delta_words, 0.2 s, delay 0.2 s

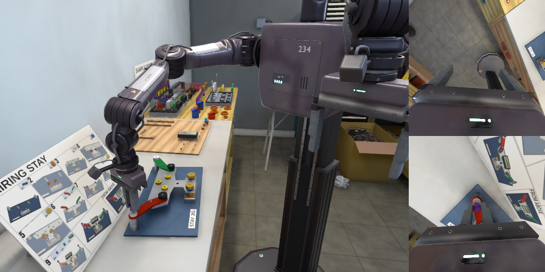R -219 483 641, 0 100 0, -75 0 66, 18. L 227 193 375, 0 100 0, -67 0 74, 110. Base. Camera 1441, -1 39 92, 100 2 0

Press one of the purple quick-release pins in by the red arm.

R down 7 tipaway 0 close 18 L right 0 tipaway 0 B500500500
